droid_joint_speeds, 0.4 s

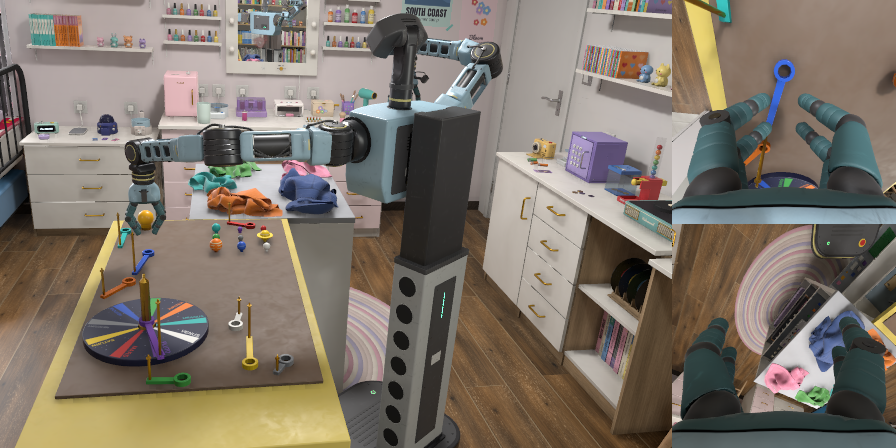R joints 13 130 -7 102 -50 91 95, 353 -443 372, 0 0 -100, 0 100 0, 112, tips 19 -66 131, 19 66 131, -19 66 131, -19 -66 131. L joints 92 65 -107 63 -82 77 -124, 496 519 106, 0 0 -100, -51 -86 0, 28, tips 18 22 131, 19 -22 131, -19 -22 131, -19 22 131. Torso joints 724. Base. Camera -973 1365 766, 62 -70 -36, -73 -68 5

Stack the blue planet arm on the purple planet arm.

[0.01, 0.00, 0.00, 0.00, 0.00, 0.00, 0.00, 0.00, 0.000, 0.000, 0.000, 0.000, 0.000, 0.000, 0.000, 0.000, 0.000, 0.000, 0.000, 0.000, -0.13, -0.24, -0.04, -0.26, 0.08, -0.11, -0.43, 0.75, 0.000, 0.000, 0.000, 0.000, 0.000, 0.000, 0.000, 0.000, 0.000, 0.000, 0.000, 0.000, 0.000, 0.000, 0.000, 0.000]
